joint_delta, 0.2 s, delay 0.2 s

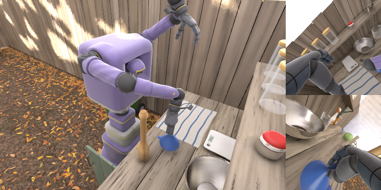R joints 95 12 -117 71 77 -96 141, 551 -188 1037, -1 -2 -100, 15 -99 2, 9, tips 17 26 106, 26 51 106, 7 51 106. L joints 129 14 -80 79 88 -99 65, 470 40 1462, 0 0 -100, -100 1 0, 83, tips 17 11 104, 26 -92 107, 7 -92 107. Torso joints 472. Camera 754 -744 1685, -47 67 -58, 82 58 0

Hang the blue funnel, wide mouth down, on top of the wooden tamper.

R607539544571539427451491t500507498i500495498m500497499
